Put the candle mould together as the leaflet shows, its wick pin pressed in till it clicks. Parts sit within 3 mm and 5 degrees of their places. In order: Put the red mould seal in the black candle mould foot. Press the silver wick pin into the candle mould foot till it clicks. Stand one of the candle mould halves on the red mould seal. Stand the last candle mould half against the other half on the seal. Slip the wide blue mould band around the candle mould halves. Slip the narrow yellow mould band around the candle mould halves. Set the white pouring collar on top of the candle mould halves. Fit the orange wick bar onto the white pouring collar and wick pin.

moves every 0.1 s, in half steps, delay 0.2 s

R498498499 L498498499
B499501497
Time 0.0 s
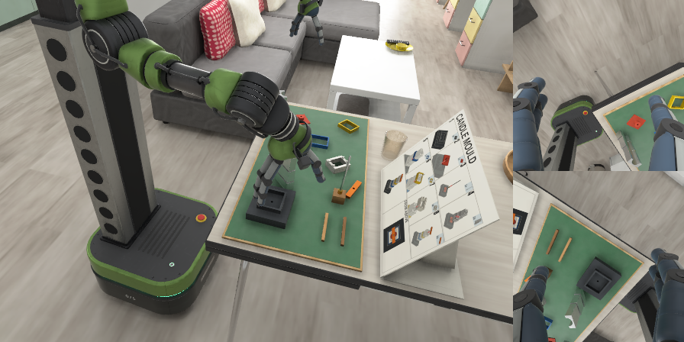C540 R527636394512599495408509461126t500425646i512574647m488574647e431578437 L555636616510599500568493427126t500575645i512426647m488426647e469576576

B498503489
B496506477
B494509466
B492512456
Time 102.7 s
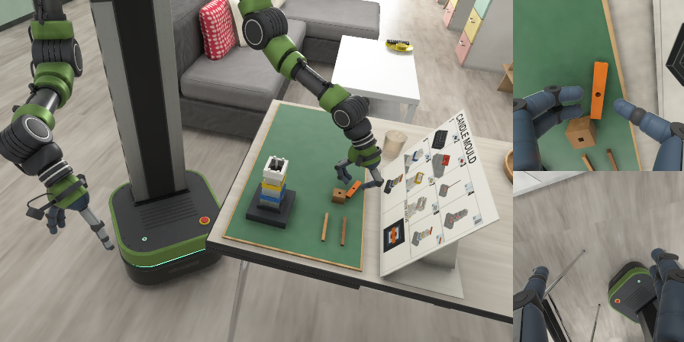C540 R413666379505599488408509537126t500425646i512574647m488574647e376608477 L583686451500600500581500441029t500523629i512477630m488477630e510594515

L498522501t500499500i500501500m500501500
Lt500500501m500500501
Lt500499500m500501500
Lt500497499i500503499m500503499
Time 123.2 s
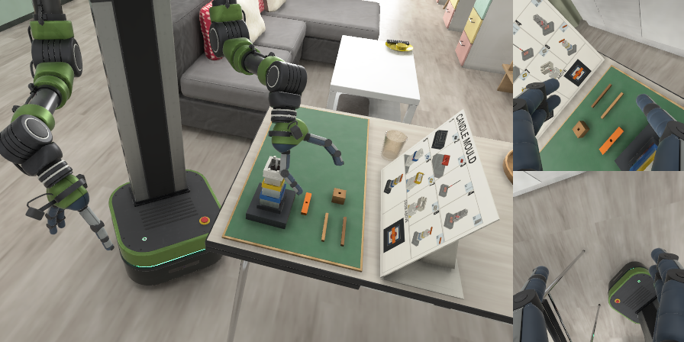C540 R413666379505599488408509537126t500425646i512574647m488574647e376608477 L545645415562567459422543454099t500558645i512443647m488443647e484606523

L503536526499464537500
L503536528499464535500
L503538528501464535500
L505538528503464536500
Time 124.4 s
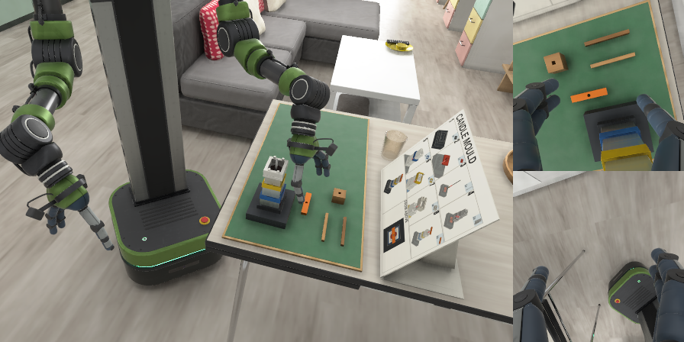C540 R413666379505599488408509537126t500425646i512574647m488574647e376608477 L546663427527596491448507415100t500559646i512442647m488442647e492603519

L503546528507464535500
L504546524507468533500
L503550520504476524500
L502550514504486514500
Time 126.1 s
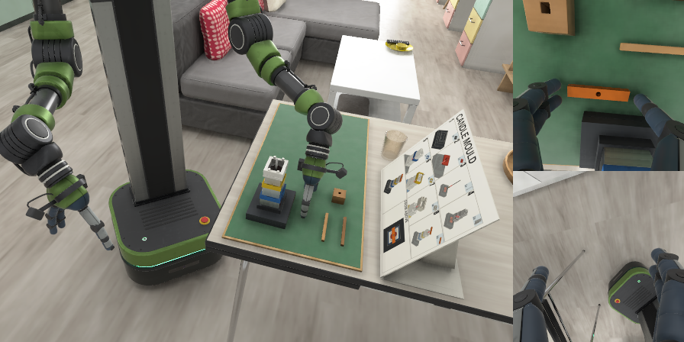C540 R413666379505599488408509537126t500425646i512574647m488574647e376608477 L546684434500600501474501403091t500554646i512446647m488446647e500598514

Lt500497500i500504500m500504500
Lt500496500i500505500m500505500
L499500502
L499486502t500496500i500505500m500505500
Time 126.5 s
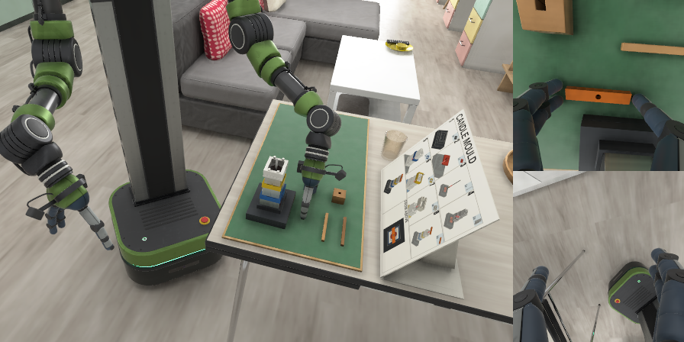C540 R413666379505599488408509537126t500425646i512574647m488574647e376608477 L546685433500600501474501403087t500552646i512448646m488448647e500598514

L499470502t500495500i500505500m500505500
L501458502t500500499i500505500m500505500
L499456502i500501500m500501500
L499468502t500495500i500504500m500503500
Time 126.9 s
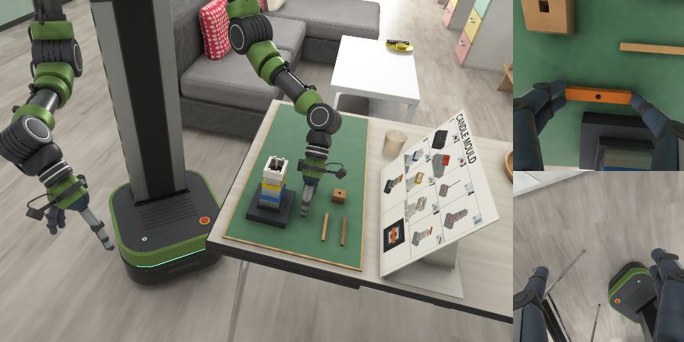C540 R413666379505599488408509537126t500425646i512574647m488574647e376608477 L546682433500600501474501403081t500550645i512452646m488452646e499599515

Lt500489500i500506500m500505500
Lt500486500i500508500m500508500
Lt500488500i500509500
Lt500487500i500511500m500511500
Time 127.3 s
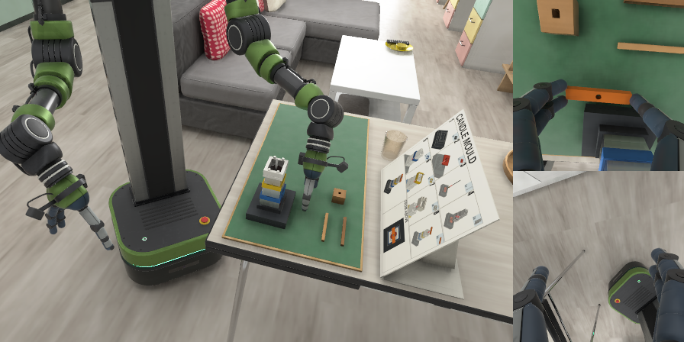C540 R413666379505599488408509537126t500425646i512574647m488574647e376608477 L546678434500600501474501403078t500548645i512453646m488452646e498600516

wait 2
L499476502
L499452502
L498420501501500502500
L496396501
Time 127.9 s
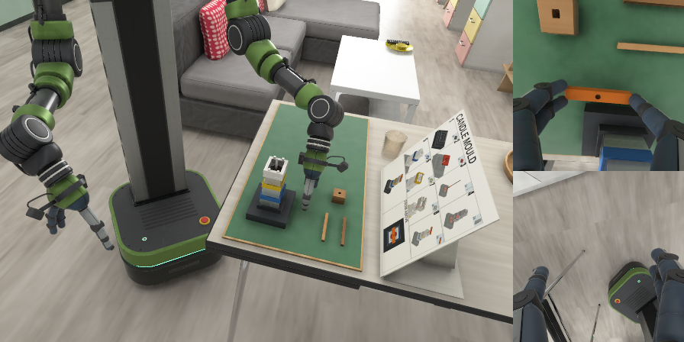C540 R413666379505599488408509537126t500425646i512574647m488574647e376608477 L546676434500600501474501403078t500548645i512453646m488453647e498600517

L494376500
L490368501503502503500
L481366499
L470372495
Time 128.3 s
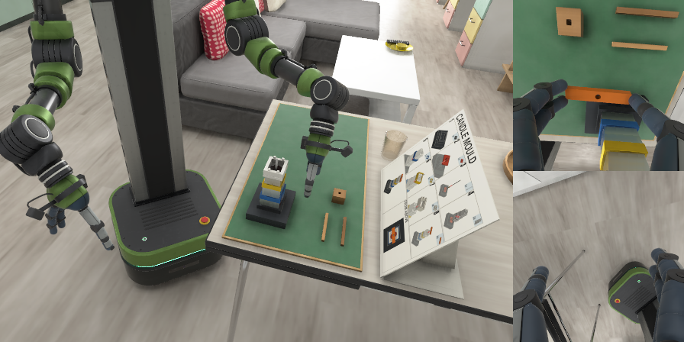C540 R413666379505599488408509537126t500425646i512574647m488574647e376608477 L545657433499600501474501403078t500548645i512453646m488453647e496601518

L444394490
L415422485501502504500
L394454482
L390478481501502504500
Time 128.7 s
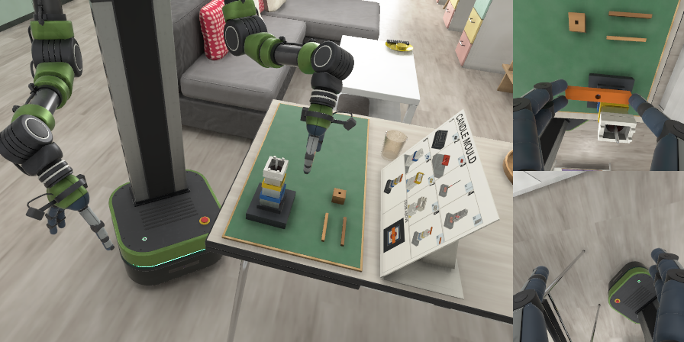C540 R413666379505599488408509537126t500425646i512574647m488574647e376608477 L538639432498600502473501404078t500548645i512453646m488453647e494602517

L411500484
L441514488
L470516495
hold
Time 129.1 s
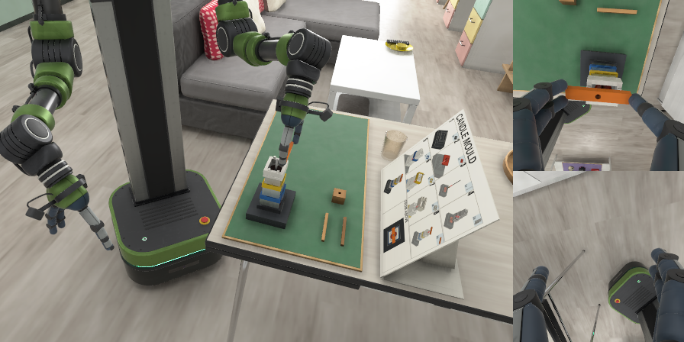C540 R413666379505599488408509537126t500425646i512574647m488574647e376608477 L524637429497600502472501404078t500548645i512453646m488453647e489603518

hold
hold
hold
L499504502501500502500
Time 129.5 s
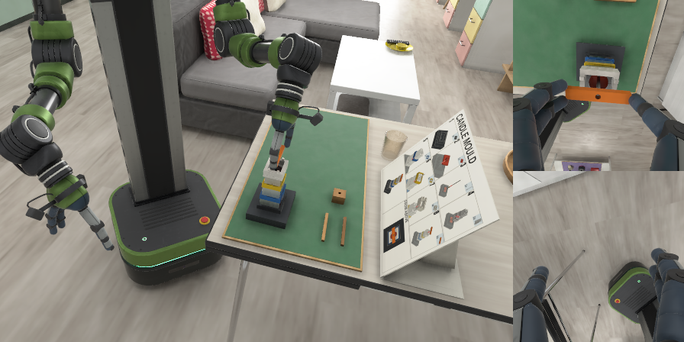C540 R413666379505599488408509537126t500425646i512574647m488574647e376608477 L521639428497600502472501404078t500548645i512453646m488453647e488604518

L497510503502500501500
L499514502
L499514502
L499516502
L499520502
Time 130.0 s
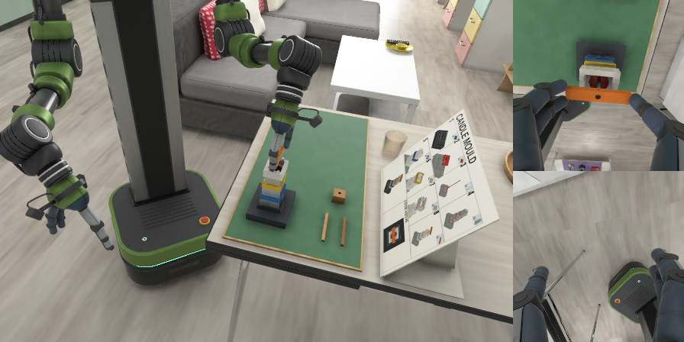C540 R413666379505599488408509537126t500425646i512574647m488574647e376608477 L521641428496600503472502404078t500548645i512453646m488453647e488604518

L499522502
L499522502
L499516502
hold
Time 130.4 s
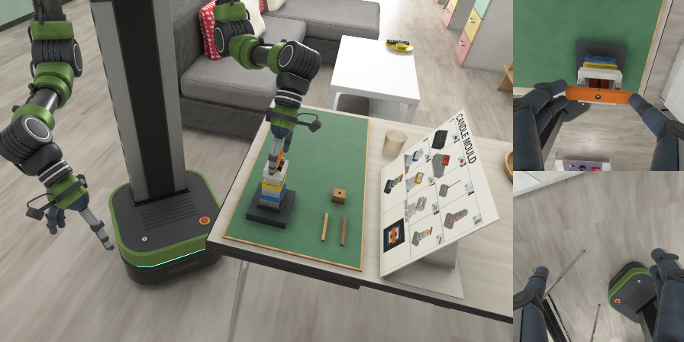C540 R413666379505599488408509537126t500425646i512574647m488574647e376608477 L521645429496600503472502404078t500548645i512453646m488453647e488604518

hold
hold
L501500502t500491500i500508500m500507500
Lt500497500i500503500m500503500
Lt500501500i500499500m500499500
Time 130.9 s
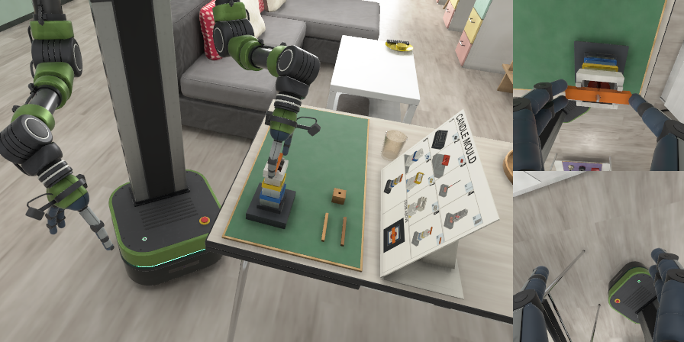C540 R413666379505599488408509537126t500425646i512574647m488574647e376608477 L521646429496600503472502404081t500550645i512451646m488451647e487604519

Lt500502500i500498500m500498500
Lt500503500i500497500m500497500
Lt500504500i500496500m500496500
Lt500505500i500495500m500495500
Lm500497500
Lt500502500i500498500
hold
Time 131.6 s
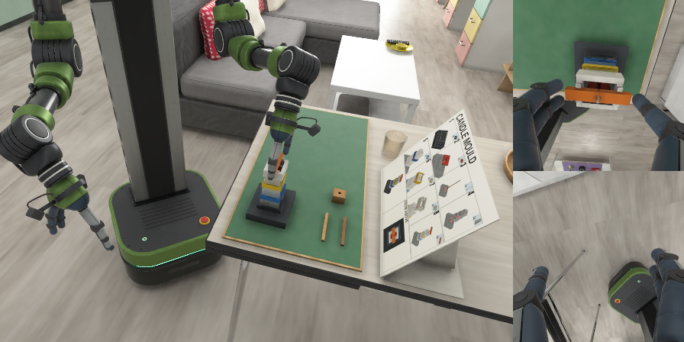C540 R413666379505599488408509537126t500425646i512574647m488574647e376608477 L521646429496600503472502404091t500555645i512447647m488447647e487604519

L499496502t500502500i500498500m500497500
L499480502
L497464505t500503500i500497500m500496500
L483450521
L463446541t500502500i500497500m500498500
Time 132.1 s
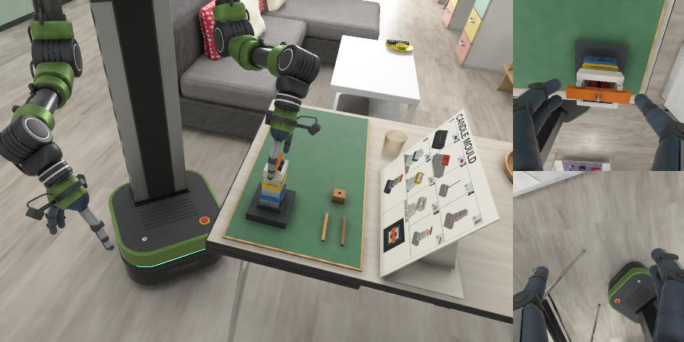C540 R413666379505599488408509537126t500425646i512574647m488574647e376608477 L521643429496600503472502404095t500556645i512445647m488444647e488604519

L443448560i500498500
L430448574t500501500
L428452579
L431456576
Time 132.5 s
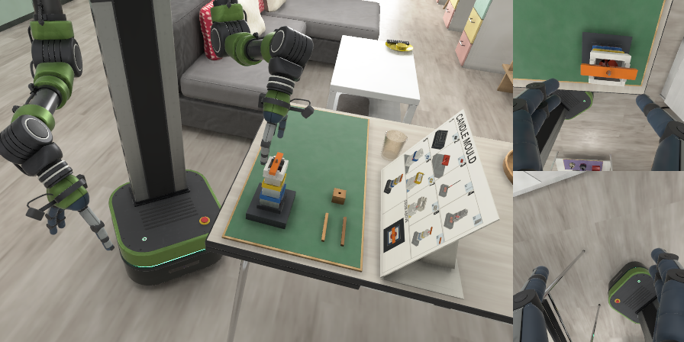C540 R413666379505599488408509537126t500425646i512574647m488574647e376608477 L514635436496600503472502404098t500558645i512443647m488443647e483607525

L444466562
L456474547
L474484527
L486492516
